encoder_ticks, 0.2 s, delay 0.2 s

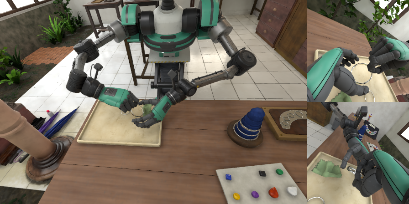R joints 87 46 -68 76 126 -72 -59, 576 -129 101, -10 31 -94, 13 94 30, 0, tips 18 40 106, 20 54 107, 6 45 63, -10 43 56, -22 42 51. L joints 70 32 -69 97 60 -24 87, 581 -106 83, -10 -94 -32, -99 6 13, 73, tips 15 -3 124, 21 -91 126, 4 -91 125, -13 -90 122, -27 -91 108. Torso joints 163. Base. Camera 951 39 515, -70 -14 -70, -11 99 -9
3038,2575,1274,2918,3487,1227,1382,0,18,40,106,20,54,107,6,45,63,-10,43,56,-22,42,51,2841,2415,1261,3146,2731,1779,3042,73,15,-3,124,21,-91,126,4,-91,125,-13,-90,122,-27,-91,108,163,0,0,2048

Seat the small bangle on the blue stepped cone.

3037,2575,1274,2917,3487,1227,1381,0,18,43,104,20,49,105,6,44,63,-10,43,56,-21,42,50,2830,2424,1270,3168,2669,1776,3090,76,15,-2,124,21,-92,125,4,-92,125,-13,-92,122,-27,-93,108,163,0,0,2048
